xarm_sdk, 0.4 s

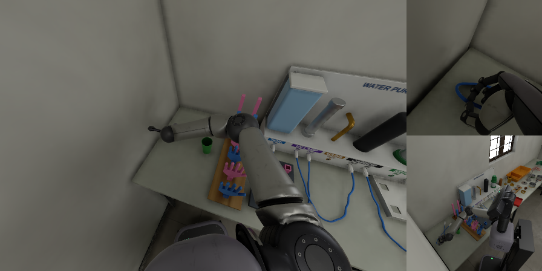R 604 65 33, 23 32 -92, 81 -59 0, 0, tips 15 27 90, 18 41 92, 6 37 55, -8 35 49. Base. Head -11 53. Camera 124 -15 622, 59 -12 -80, -19 -98 0
arm.set_servo_cartesian([603.5, 64.6, 32.7, 179.9, -23.2, 54.2])
arm.set_gripper_position(0)
arm.move_thumb(15.3, 27.4, 90.3)
arm.move_index(18.1, 41.1, 91.9)
arm.move_middle(5.5, 37.4, 54.9)
arm.move_ring(-8.3, 35.4, 49.0)
base.move(0.0, 0.0, 0.0)
head.move(-11.1, 53.0)

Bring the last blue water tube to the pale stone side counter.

arm.set_servo_cartesian([607.4, 40.6, 108.0, 180.2, -23.8, 56.6])
arm.move_thumb(14.9, 32.5, 88.1)
arm.move_index(17.1, 35.4, 87.9)
arm.move_middle(5.5, 37.6, 54.2)
arm.move_ring(-8.3, 35.7, 47.7)
